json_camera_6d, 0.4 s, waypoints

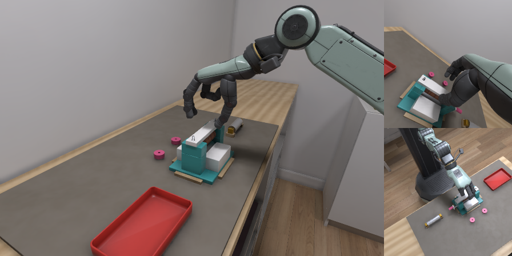R 33 -29 539, -20 84 50, -86 -40 32, 54, tips 19 19 149, 31 93 150, 8 93 150, -13 48 79. Camera 334, 2 -91 -41
{"arm": {"position": [0.033, -0.029, 0.539], "rotation": [-0.469, 0.365, -0.804, -0.860, -0.397, 0.322], "gripper": 0.054, "thumb": [0.019, 0.019, 0.149], "index": [0.031, 0.093, 0.150], "middle": [0.008, 0.093, 0.150], "ring": [-0.013, 0.048, 0.079]}}

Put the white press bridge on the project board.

{"arm": {"position": [0.035, -0.025, 0.539], "rotation": [-0.480, 0.356, -0.802, -0.854, -0.401, 0.333], "gripper": 0.054, "thumb": [0.019, 0.020, 0.148], "index": [0.031, 0.092, 0.150], "middle": [0.008, 0.092, 0.150], "ring": [-0.013, 0.049, 0.079]}}
